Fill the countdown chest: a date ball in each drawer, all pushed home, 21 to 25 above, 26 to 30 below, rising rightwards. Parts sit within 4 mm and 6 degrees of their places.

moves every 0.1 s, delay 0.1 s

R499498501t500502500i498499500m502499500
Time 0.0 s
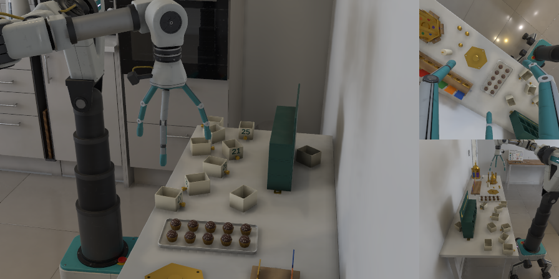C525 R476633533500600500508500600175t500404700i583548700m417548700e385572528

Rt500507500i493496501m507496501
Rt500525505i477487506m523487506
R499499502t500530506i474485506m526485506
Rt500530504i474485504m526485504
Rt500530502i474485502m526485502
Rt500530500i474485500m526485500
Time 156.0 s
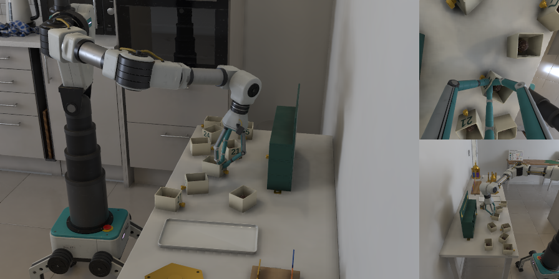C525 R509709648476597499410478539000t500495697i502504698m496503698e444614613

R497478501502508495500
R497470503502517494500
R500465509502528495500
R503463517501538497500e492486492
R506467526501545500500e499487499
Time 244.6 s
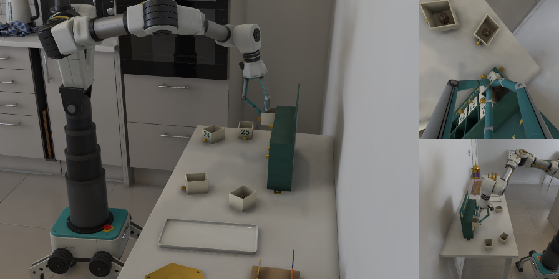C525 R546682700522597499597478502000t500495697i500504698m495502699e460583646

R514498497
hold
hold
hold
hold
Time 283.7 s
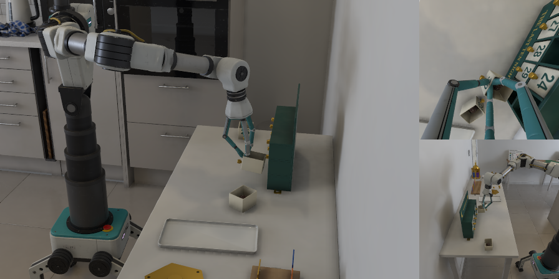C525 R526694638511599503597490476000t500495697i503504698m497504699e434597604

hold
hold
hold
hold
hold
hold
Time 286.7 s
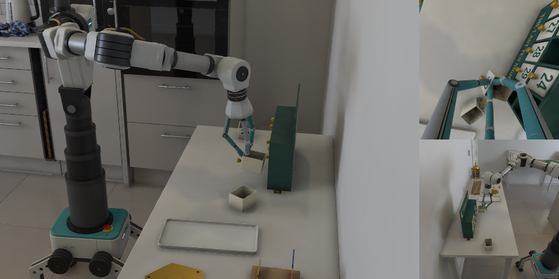C525 R526694639513599506596489476000t500495697i503504698m497504699e433596603

hold
R498500500499500497500
R497501501498500493500
R496503501497500487500
R496503502497499484500
R496502502498499487500e481505487
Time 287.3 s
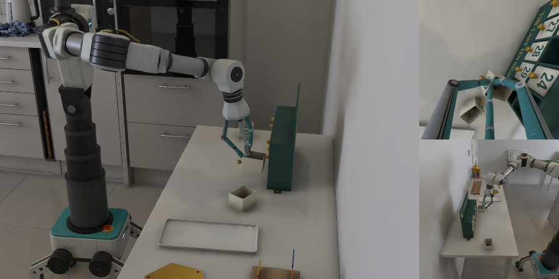C525 R526695638522598503595480476000t500495697i503504698m497504699e430596601

hold
hold
hold
hold
hold
R500497501501500506500
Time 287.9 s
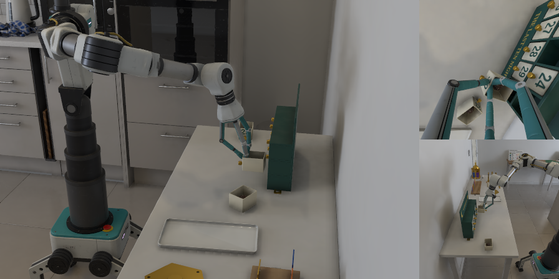C525 R526695639530595503593471477000t500495697i503504698m497504699e426597597

R502494500502500513500
R504492501503500518500
R503492502504500518500
R501494503503500513500
hold
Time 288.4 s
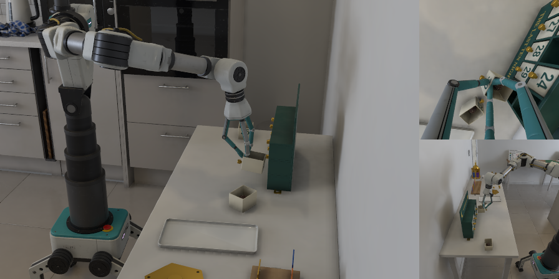C525 R526694638514599505596488476000t500495697i503504698m497504699e433595603

hold
hold
hold
hold
hold
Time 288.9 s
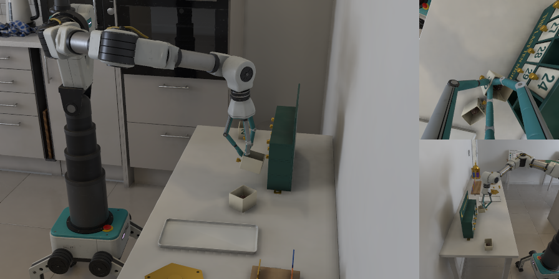C525 R525694639508599507597494476000t500495697i503504698m497504699e436595605

hold
hold
R499498501499500499500
R498500501498501494500
R496502501497501488500
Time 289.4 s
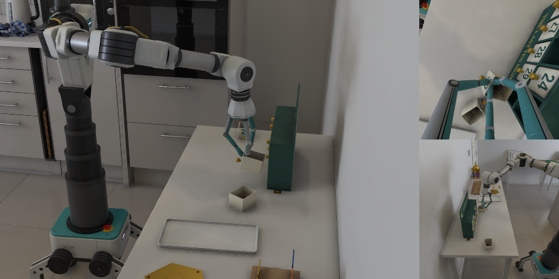C525 R526694639508599507597494476000t500495697i503504698m497504699e436595605

R495504501497500483500e475503480
R494504503497500481500
R496503504498499486500
hold
hold
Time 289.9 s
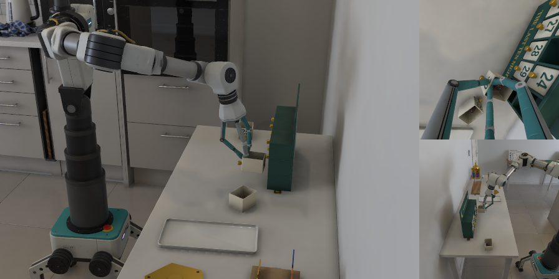C525 R526695638528596503593473476000t500495697i503504698m497504699e427596598

R499499501500500499500
hold
R498498501
hold
R498500501500500496500
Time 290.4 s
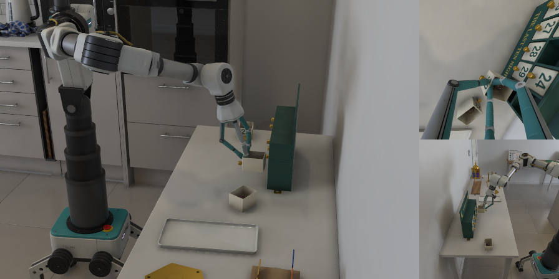C525 R526695639530595503593471476000t500495697i503504698m497504699e426597597

R496502500500500489500
R493504500501500485500
R492504501501500484500
R494502502501500488500
Re486514492
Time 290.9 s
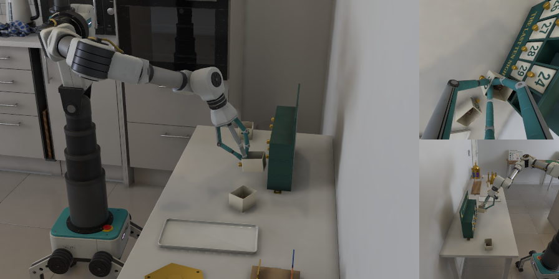C525 R525696638543590503588459476000t500495697i503504698m497504699e419601593

R500498502500500498500
R501497501500500504500
R503494501499500509500
R505492501499500515500
R504492503498500515500
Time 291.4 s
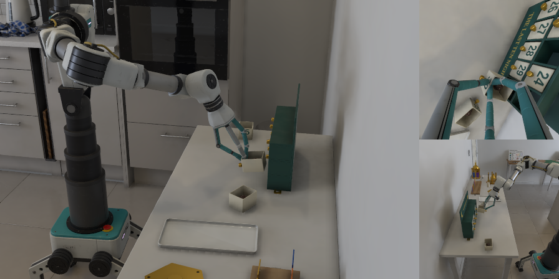C525 R525696638544590503587458476000t500495697i503504698m497504699e418603592

R502494503499500511500
hold
hold
hold
hold
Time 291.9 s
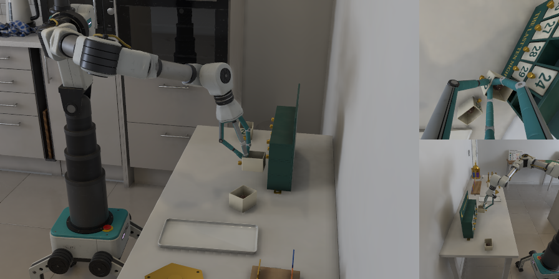C525 R526695639531595502592470476000t500495697i503504698m497504699e425599596

R498501501498500494500
R496503502497500488500
R494504502496500487500
R495503502497499489500
R497501503498499493500
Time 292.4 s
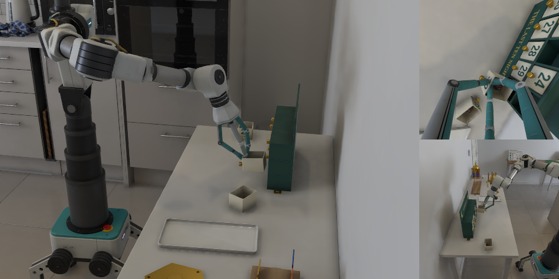C525 R525696638540592500589461477000t500495697i503504698m497504699e421601594

hold
R500498502501500501500
R502496501502501504500
R507496502502503505500
R509498504501506504500
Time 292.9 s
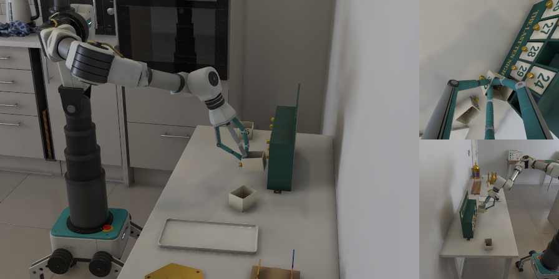C525 R526696639543590499588458478000t500495697i503504698m497504699e420602593

R509499504500506502500
R506500504
R503503504500502500500
R501505505
R502504505
